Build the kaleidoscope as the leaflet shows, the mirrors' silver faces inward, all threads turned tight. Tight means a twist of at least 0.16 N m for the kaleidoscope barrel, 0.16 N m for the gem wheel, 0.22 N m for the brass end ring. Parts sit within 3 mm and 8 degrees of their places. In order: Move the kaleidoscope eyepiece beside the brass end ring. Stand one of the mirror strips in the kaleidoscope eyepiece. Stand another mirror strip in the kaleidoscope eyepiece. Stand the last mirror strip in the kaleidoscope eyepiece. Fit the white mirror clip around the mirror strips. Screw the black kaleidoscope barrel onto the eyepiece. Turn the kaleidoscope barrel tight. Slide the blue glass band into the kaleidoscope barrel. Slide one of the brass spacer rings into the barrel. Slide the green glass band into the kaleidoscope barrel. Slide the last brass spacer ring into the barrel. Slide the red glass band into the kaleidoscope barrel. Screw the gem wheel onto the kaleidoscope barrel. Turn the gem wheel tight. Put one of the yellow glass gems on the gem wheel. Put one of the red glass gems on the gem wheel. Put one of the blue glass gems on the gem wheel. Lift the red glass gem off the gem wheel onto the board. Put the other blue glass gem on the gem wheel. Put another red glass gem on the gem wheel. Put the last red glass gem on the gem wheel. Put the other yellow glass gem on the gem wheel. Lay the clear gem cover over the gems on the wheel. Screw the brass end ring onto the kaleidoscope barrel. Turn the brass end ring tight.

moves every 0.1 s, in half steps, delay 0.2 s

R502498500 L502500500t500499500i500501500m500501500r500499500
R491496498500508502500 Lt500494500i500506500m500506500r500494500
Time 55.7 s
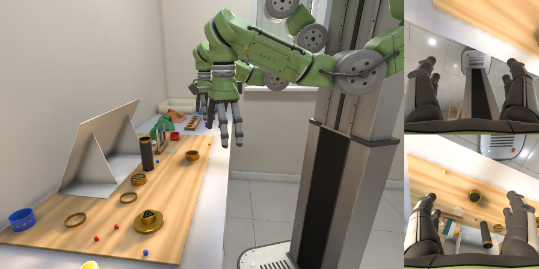C520 R502559484500600500523500403126t518426647i518574647m482574647r482426647e574521471 L514549387500600500477500597126t518574647i518426647m482426647r482574647e587509376

R476494492501522504500 L502498500t500488500i500512500m500512500r500488500
R453486488501538506500e468482504 Lt500489500i500511500m500511500r500489500
R432478484500556510500 Lt500491500i500511500m500511500r500489500
R415470479496572513500 Lt500494500i500511500m500511500r500489500
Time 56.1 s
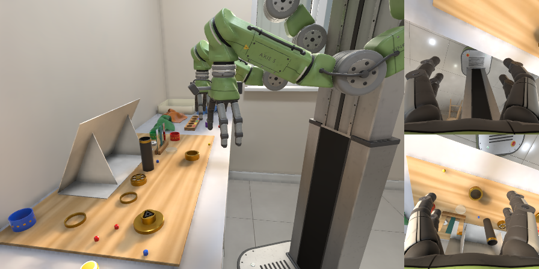C520 R496558482498600501507501400126t518426647i518574647m482574647r482426647e570519472 L514548387500600500477500597109t518563647i518437647m482437647r482563647e587509376

R402466476495584515500 Lt500495500i500511500m500511500r500489500
R400462476493590518500 Lt500495500i500511500m500511500r500489500
R402460476492594520500 Lt500493500i500511500m500511500r500489500
R404460475488594521500 Lt500492500i500511500m500511500r500489500
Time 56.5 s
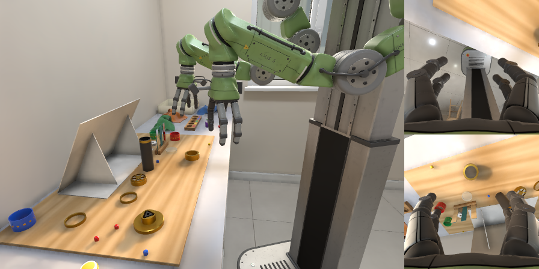C520 R475551478489599502449496414126t518426647i518574647m482574647r482426647e556514472 L514548387500600500477500597089t518555647i518450647m482450647r482550647e587509376

R406460477485592519500e432480494 Lt500492500i500511500m500511500r500489500
R408462476483592519500 Lt500491500i500511500m500511500r500489500
R408462478480592522500 Lt500491500i500505500m500505500r500495500
R410464478478590522500 Lt500491500i500504500m500504500r500496500
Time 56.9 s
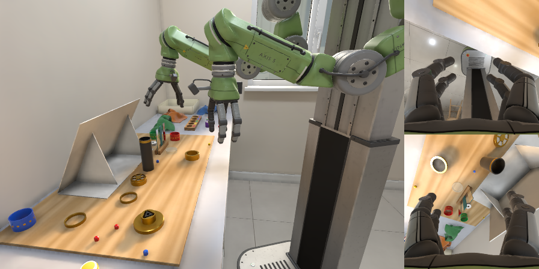C520 R454543473478597504407480469126t518426647i518574647m482574647r482426647e541508471 L514549387500600500477500597065t518545647i518464647m482464647r482536647e587509376

R410464478475590521500 Lt500498500
R410464478471588522500 Lt500492499i500516497m500516497r500484497
R408464476470588524500 Lt500497500i500501500m500501500r500499500
R406464477468588524500 Lt500497500i500501500m500501500r500499500
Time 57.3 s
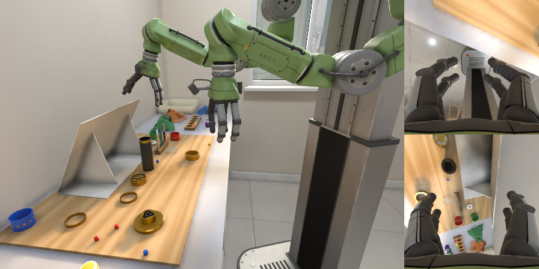C520 R433536468467594506413467538126t518426647i518574647m482574647r482426647e528500469 L514548387500600500477500597050t518536647i518470646m482470646r482530646e587509376

R404464477466586525500 Lt500498500i500494501m500494501r500506501
R402466476464584523500 Lt500498500
R400466474460582524500 Li500497500m500497500r500503500
R406470477462574523500
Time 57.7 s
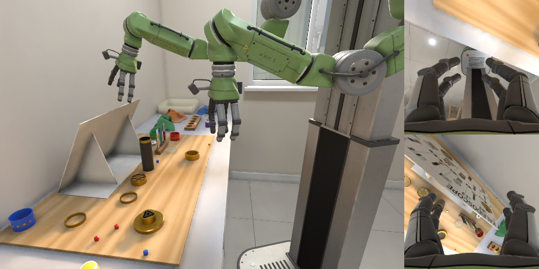C520 R412528463457590508462474589126t518426647i518574647m482574647r482426647e514491466 L514548387500600500477500597047t518532647i518470647m482470647r482530647e587509376

R419480481467560520500
R438488485475546517500e455478488 Le498498500
R460494491482530512500e470492491 Le498496500
R481498495491516508500
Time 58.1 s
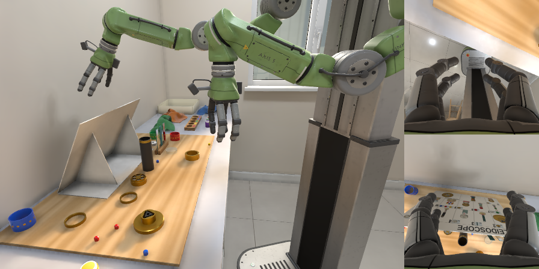C520 R393524459449585509509495599126t518426647i518574647m482574647r482426647e502481463 L514548387500600500477500597048t518532647i518468647m482468647r482532647e587509376

R496498499497506505500
hold
hold
R502498500
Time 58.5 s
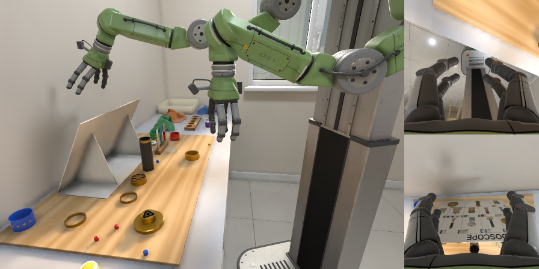C520 R390524458447584509517500599126t518426647i518574647m482574647r482426647e500481462 L514548387500600500477500597048t518532647i518468647m482468647r482532647e587509376

hold
hold
hold
hold
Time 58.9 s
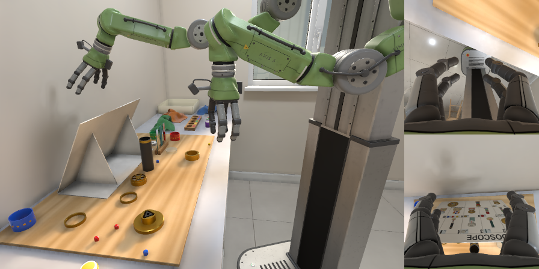C520 R390524458446584509517500599126t518426647i518574647m482574647r482426647e500481462 L514548387500600500477500597048t518532647i518468647m482468647r482532647e587509376

hold
hold
R506496499 L506498499
hold
R506498499
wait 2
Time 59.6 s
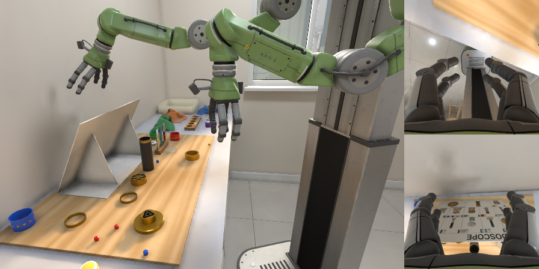C520 R390524458446584509516500599126t518426647i518574647m482574647r482426647e500482462 L515548387500600500477500597048t518532647i518468647m482468647r482532647e588509376

Rt500503500i500497500m500497500r500503500 L489502486t500498500i500502500m500502500r500498500
Rt500508500i500492500m500492500r500508500 L478508468500498500500t500494499i500509499m500509499r500491499
Rt500512500i500488500m500488500r500512500 L471522442500496500500t500498500i500502500m500502500r500498500
R502498500t500510500i500489500m500489500r500511500 L469538422500494500500
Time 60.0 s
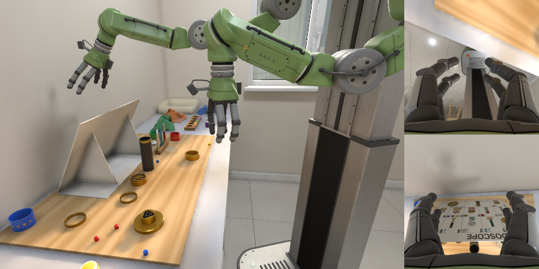C520 R390524458446584509516500599123t518430647i518570647m482570647r482430647e500482462 L512549384500600500477500597043t518530647i518471646m482471646r482529646e586509376

Rt500507500i500489500m500489500r500511500 L472552404500492502500
Rt500506500i500490500m500490500r500510500 L476562391498492502500
Rt500505500i500496500m500496500r500504500 L483566387498490502500
Rt500506500i500497500m500497500r500503500 L487570386498490502500
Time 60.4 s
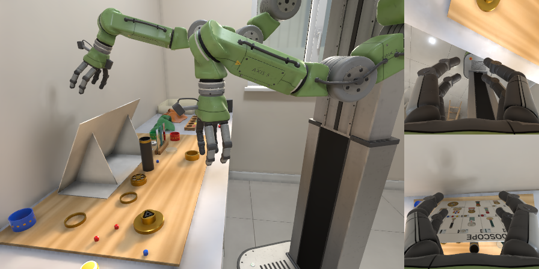C520 R390524458446584509516500599097t518442647i518555647m482555647r482445647e500482462 L505560364501600500471500596042t518529647i518471646m482471646r482529647e580514373

Rt500499500i500493500m500493500r500507500 L491572388498490502500
Rt500511501i500476499m500476499r500524499 L496572389498492502500
Rt500501500i500500499m500500499r500500499 L501572388498492500500
Rt500501499 L508570391498492500500
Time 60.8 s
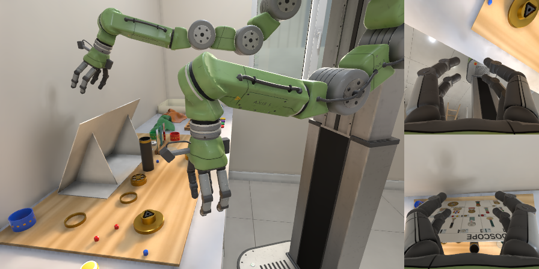C520 R390524458446584509516500599081t518447647i518544647m482544647r482456647e500482462 L503576339501600501465499593043t518529647i518471647m482471647r482529647e574519367

Ri500512500m500512500r500488500 L515560404498492502500
L520548421498494502500
L520532445496496503500
L518518466
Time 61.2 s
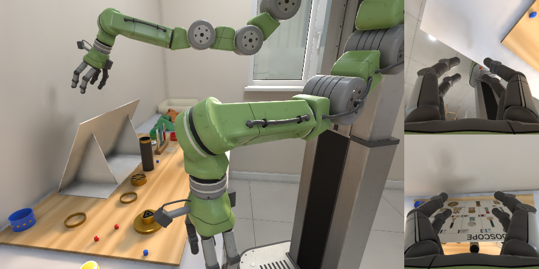C520 R390524458446584509516500599087t518449647i518551647m482551647r482449647e500482462 L505589318501600501459499591043t518529647i518471647m482471647r482529647e570522359

L512506486
hold
L502498502
hold
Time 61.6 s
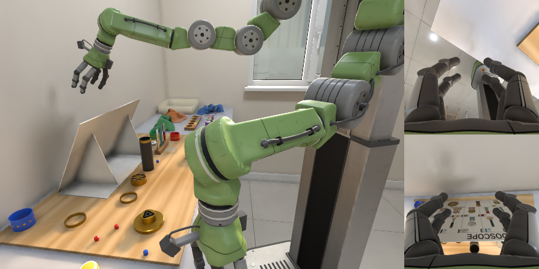C520 R390524458446584509516500599087t518449647i518552647m482552647r482448647e500482462 L507592314500600500459500591043t518529647i518471647m482471647r482529647e570523358

hold
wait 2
L500498502
hold
hold
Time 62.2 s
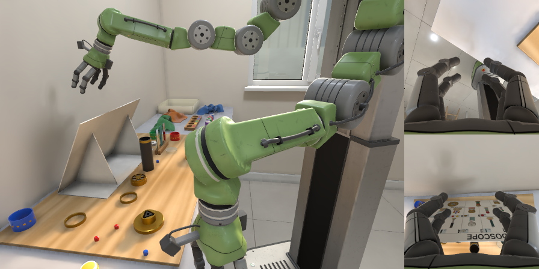C520 R390524458446584509516500599087t518449647i518552647m482552647r482448647e500482462 L507592314500600500459500591043t518529647i518471647m482471647r482529647e570523358

hold
B501499496
B503495484
B506490467
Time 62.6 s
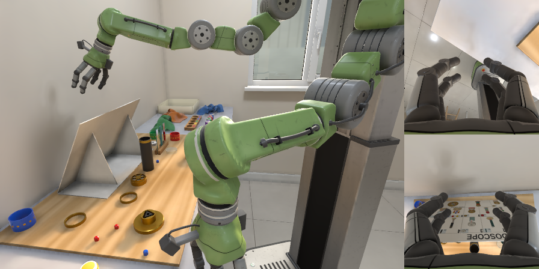C520 R390524459446584509517500599087t518448647i518552647m482552647r482448647e500482463 L506592314500600500459500591043t518529647i518471647m482471647r482529647e570523358

B508485452
B510482441
B511480435
B511480433
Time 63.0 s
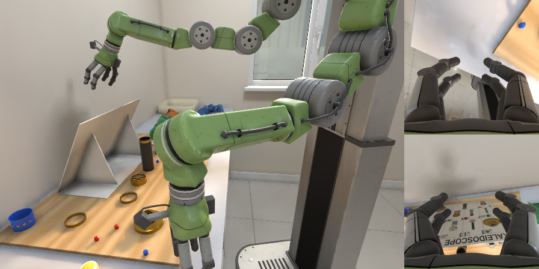C520 R392524491448584517530500595087t518448647i518552647m482552647r482448647e501482481 L487592333500600500471500596043t518529647i518471647m482471647r482529647e556523368

B510481437
B509483445
B507487458
B505492474
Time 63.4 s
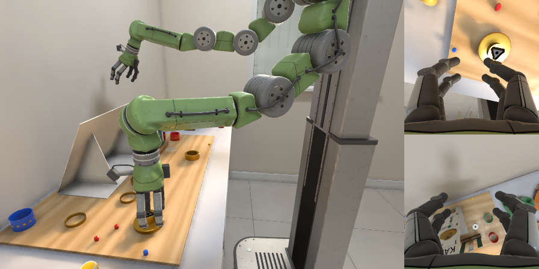C520 R402524539452584525547500588087t518448647i518552647m482552647r482448647e508482507 L465592364500600499490501600043t518529647i518471647m482471647r482529647e540523386

B502497490
hold
hold
hold
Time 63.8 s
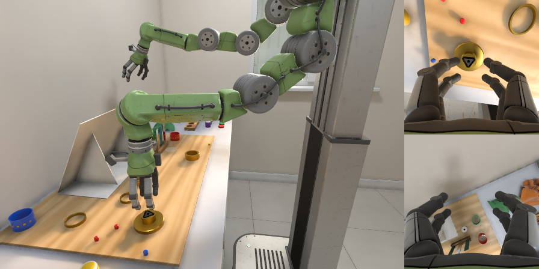C520 R406524550453584528551500586087t518448646i518552647m482552647r482448647e510482513 L461592373500600499495501600043t518529647i518471647m482471647r482529647e536523390

hold
hold
R503500505
hold
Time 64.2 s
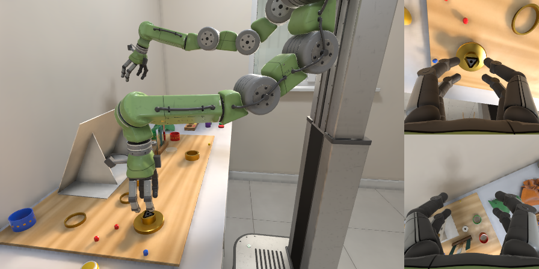C520 R406524549453584528551500586087t518448647i518552647m482552647r482448647e509482513 L461592372500600500495500600043t518529647i518471647m482471647r482529647e536523390

hold
hold
hold
hold
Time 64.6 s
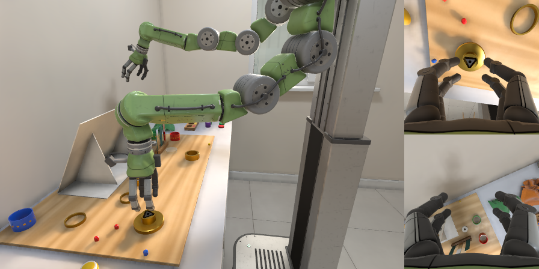C520 R406524549453584528551500586087t518448647i518552647m482552647r482448647e510482513 L461592372500600500495500600043t518529647i518471647m482471647r482529647e536523390

hold
hold
hold
hold
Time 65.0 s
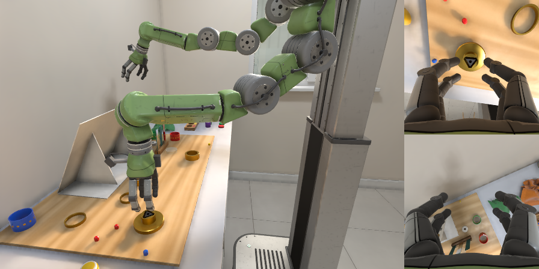C520 R406524549453584528551500586087t518448647i518552647m482552647r482448647e510482513 L461592372500600500495500600043t518529647i518471647m482471647r482529647e536523390

hold
L503512498
L502526496
L502532496
L503532498
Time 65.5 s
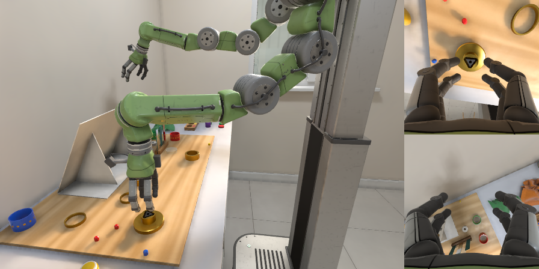C520 R406524549453584528551500586087t518448647i518552647m482552647r482448647e510482513 L461594372500600500495500600043t518529647i518471647m482471647r482529647e536523390

L502530499
L503524501t500497500i500503500m500503500r500497500
L503522501t500495500i500505500m500505500r500495500
L503518501t500495500
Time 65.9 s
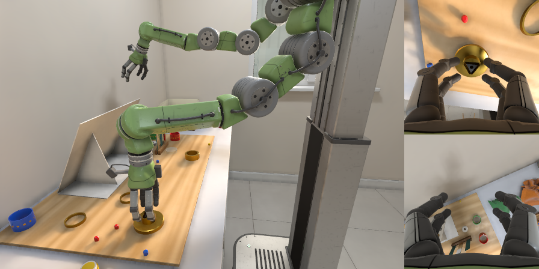C520 R406524549453584528551500586087t518448646i518552647m482552647r482448647e510482513 L461601371500600500495500600042t518529647i518471647m482471647r482529647e535525390

Lt500495500i500505500m500505500r500495500
L503502501t500495500i500505500m500505500r500495500
Lt500495500i500505500m500505500r500495500
Lt500495500i500505500m500505500r500495500
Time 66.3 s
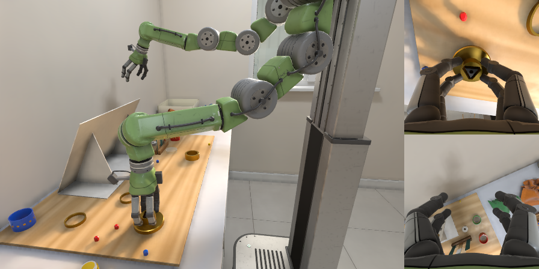C520 R406524549453584528551500586087t518448647i518552647m482552647r482448647e510482513 L461604371500600500495500600030t518523647i518476646m482476646r482524646e535525390

Lt500499500i500501500m500505500r500495500
Li500499500m500499500r500498500
Lt500489496i500515495m500515495r500486495
Lt500480491i500528488m500527488r500475488
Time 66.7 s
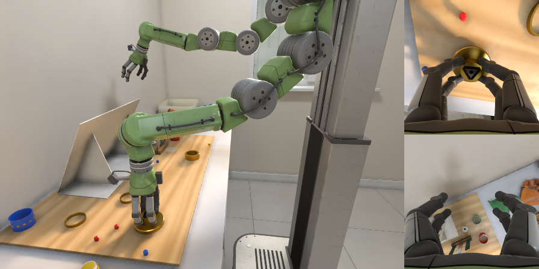C520 R406524549453584528551500586087t518448646i518552647m482552647r482448647e510482513 L461604371500600500495500600025t518520647i518479647m482480647r482519647e535526390

Lt500479491i500529487m500529487r500473487
L502496499m500527487
L502488499
L502478499t499482492
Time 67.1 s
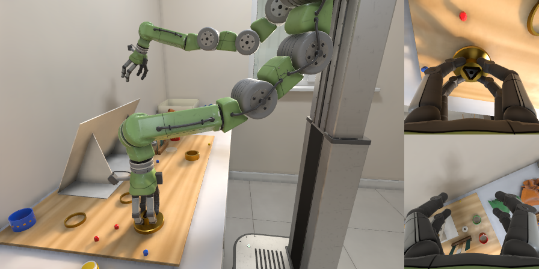C520 R406524549453584528551500586087t518448647i518552647m482552647r482448647e510482513 L461604371500600500495500600018t519516646i518482646m482483646r482517646e535526390

L500472500t499479490i500531485m500529485r500471485
L500474500t499477489i500534482m500533482r500467482
L501478502t499474487i500537479m500536479r500464479
hold
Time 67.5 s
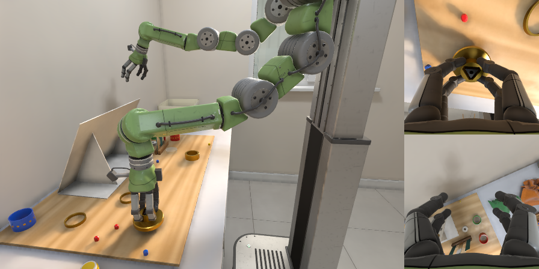C520 R405524549453584528551500586087t518448646i518552647m482552647r482448647e510482513 L461601371500600500495500600018t519516646i518482646m482483646r482517646e536525390

hold
L503496501
hold
hold
Rt500508500i500495500m500495500r500505500 L503484512500502500500
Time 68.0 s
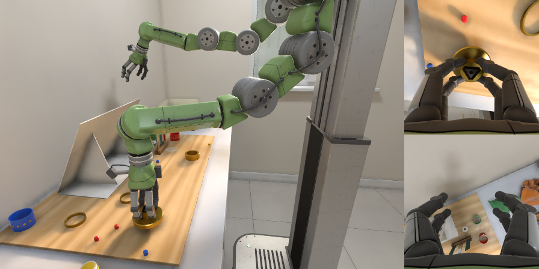C520 R405524549453584528551500586087t518448646i518552647m482552647r482448647e510482513 L461600371500600500495500600017t520516646i518482646m482483646r482516646e536525390

Rt500514500i500489500m500489500r500511500 L505474530500506500500
Ri500489500m500489500r500511500 L506472558500514500500
Ri500488500m500488500r500512500 L508474585500520500500
Rt500503500i500488500m500488500r500512500 L511476611500528500500
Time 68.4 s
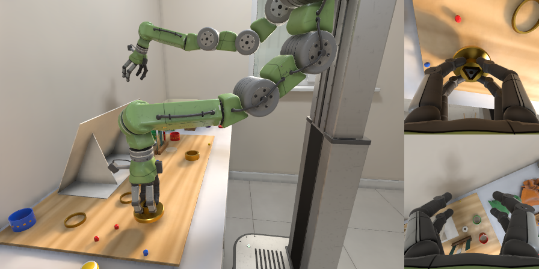C520 R405524549453584528551500586066t518461647i518543647m482543647r482457647e510482513 L461596378500600500500500600017t520516646i518482646m482483646r482516646e538524392

Rt500507500i500488500m500488500r500512500 L511480627500534500500
Rt500508500i500498500m500498500r500502500 L511486635502536499500
Rt500510498i500488497m500488497r500512497 L511492635502536499500
Rt500501500i500497500m500497500r500503500 L511496635503538501500
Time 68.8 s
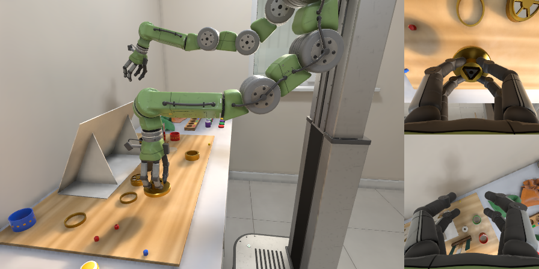C520 R406524549453584528551500586047t518468647i518531647m482531647r482469647e510482513 L464593404500600499524501597017t520516646i518482646m482483646r482516646e541524399

Rt500501500i500499500m500499500r500501500 L511500635503540501500
Rt500513497i500484495m500484495r500516495 L512504632502538499500
Rt500501500i500499500m500499500r500501500 L511508630502536499500
Rt500504500i500493499m500493499r500507499 L509516617503530501500
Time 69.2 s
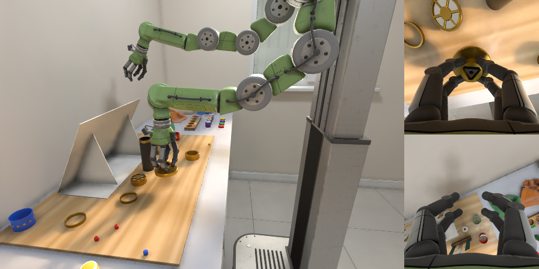C520 R406524549453584528551500586033t518475645i518524645m482524645r482476645e510482513 L466594434500600499551501586017t520516646i518482646m482483646r482516646e538524407

Rt500495502i500508503m500508503r500492503 L508520599503524501500
L506524567503516501500
L503524536503510501500
L503522512
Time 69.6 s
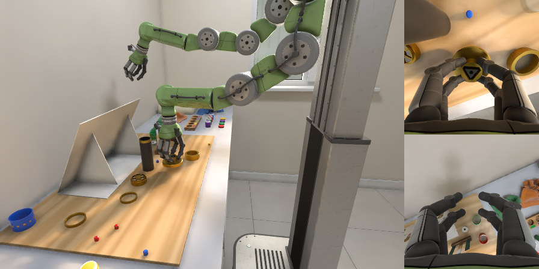C520 R405524550453584528551500586034t518475646i518524646m482524646r482476646e510482513 L467599455501600499566500575017t520516646i518482646m482483646r482516646e533523416

L501516502501502502500t498475487i501537479m501536479r501465480
L502508496i501537479m501536479r501465480
Li501537479m501536479r501465480
Li501537479m501536479r501465480
